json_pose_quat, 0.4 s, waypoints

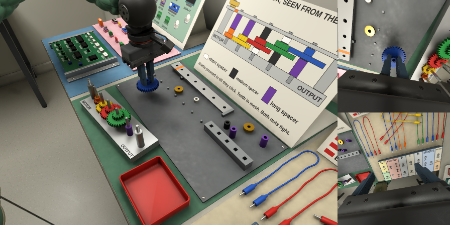R 659 -479 283, 0 0 -100, 0 -100 0, 110. L 642 101 63, 0 0 -100, -99 -17 0, 15. Camera 421 -437 485, 34 63 -70, 86 -51 -4
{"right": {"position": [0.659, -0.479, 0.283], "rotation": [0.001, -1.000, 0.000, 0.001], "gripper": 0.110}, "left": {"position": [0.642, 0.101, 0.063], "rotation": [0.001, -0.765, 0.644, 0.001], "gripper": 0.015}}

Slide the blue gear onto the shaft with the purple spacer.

{"right": {"position": [0.659, -0.479, 0.282]}, "left": {"position": [0.547, -0.002, 0.117], "rotation": [0.001, -0.765, 0.644, 0.002], "gripper": 0.000}}
